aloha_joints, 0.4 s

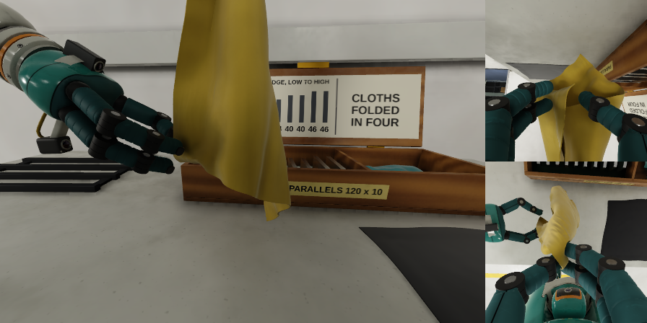R joints 154 40 -96 83 137 -92 155, 399 25 344, 0 -2 -100, 9 -100 2, 0, tips 0 -9 146, 12 2 148, -12 0 147. L joints 102 88 -95 123 -24 32 9, 406 103 130, 1 -85 -53, 100 1 1, 29, tips 0 23 145, 12 -23 146, -12 -23 146. Torso joints 440. Base. Head 5 16. Camera 197 8 176, 96 8 -28, 9 -100 0
[1.772, 1.543, -1.663, 2.144, -0.422, 0.556, 0.162, 0.23, 0.000, 0.023, 0.145, 0.012, -0.023, 0.146, -0.012, -0.023, 0.146, 2.685, 0.695, -1.679, 1.442, 2.394, -1.613, 2.706, 0.00, 0.000, -0.009, 0.146, 0.012, 0.002, 0.148, -0.012, 0.000, 0.147, 0.440, 0.000, 0.000, 0.000, 0.086, 0.279]

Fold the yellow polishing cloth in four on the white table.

[1.772, 1.543, -1.663, 2.144, -0.422, 0.556, 0.162, 0.14, 0.000, 0.017, 0.145, 0.012, -0.016, 0.146, -0.012, -0.018, 0.146, 2.685, 0.695, -1.680, 1.442, 2.394, -1.613, 2.706, 0.00, 0.000, 0.001, 0.141, 0.012, -0.007, 0.143, -0.012, -0.007, 0.143, 0.440, 0.000, 0.000, 0.000, 0.086, 0.279]
